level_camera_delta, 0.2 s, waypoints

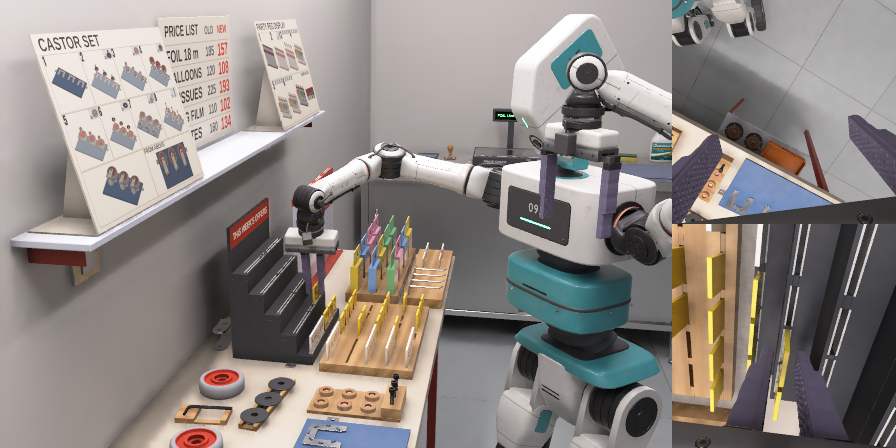R -59 700 1843, 4 98 20, -98 0 21, 22. L 415 363 1281, 0 100 0, 45 0 -89, 128. Base. Camera 807, 0 27 96, 100 1 0

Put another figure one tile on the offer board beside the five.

R499482500500500500500 B500500500
